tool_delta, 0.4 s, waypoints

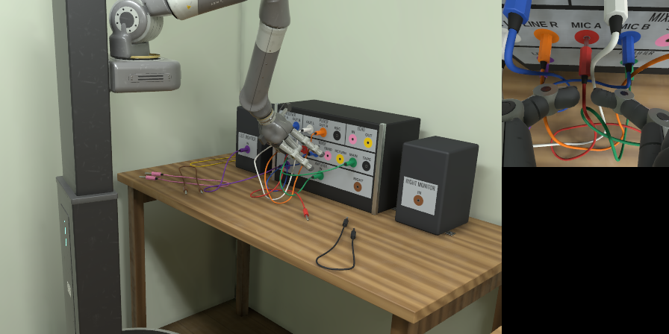R 146 453 1826, 47 75 46, 66 5 -75, 12, tips 0 -19 158, 30 126 156, 0 17 160, -30 124 157. Camera 599, 1 27 96, 100 -3 0

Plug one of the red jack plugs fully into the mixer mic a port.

R500500500500500500488t500506500i500499500m500493500r500499500
